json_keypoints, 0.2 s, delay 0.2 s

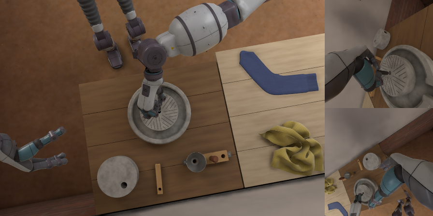R 670 -301 1100, 1 87 -49, 47 -44 -76, 119, tips 21 -14 152, 30 130 154, 6 130 154. L 650 32 903, 41 28 -87, -64 77 -6, 1, tips 24 -41 133, 27 -71 135, 9 -55 81. Camera 784 -5 1881, -13 5 -99, 38 93 0
{"right": {"points": [668.7, -405.0, 1158.9, 637.5, -270.1, 1152.6, 703.0, -331.4, 1046.5], "thumb": [21.4, -13.6, 151.9], "index": [29.9, 129.7, 153.6], "middle": [5.8, 130.3, 154.5]}, "left": {"points": [601.2, -1.2, 1007.3, 643.6, 40.2, 902.4, 657.1, 24.0, 903.6], "thumb": [24.5, -41.3, 133.5], "index": [27.4, -70.7, 135.5], "middle": [8.6, -55.0, 81.3]}}

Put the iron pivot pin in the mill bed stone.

{"right": {"points": [668.6, -405.2, 1158.9, 637.4, -270.2, 1152.6, 703.0, -331.6, 1046.5], "thumb": [21.2, -13.5, 151.9], "index": [30.0, 129.5, 153.6], "middle": [5.7, 130.2, 154.5]}, "left": {"points": [604.3, -4.8, 995.7, 647.3, 37.2, 891.4, 660.3, 21.5, 892.4], "thumb": [25.3, -44.3, 132.0], "index": [28.0, -66.9, 133.5], "middle": [8.6, -55.0, 81.2]}}
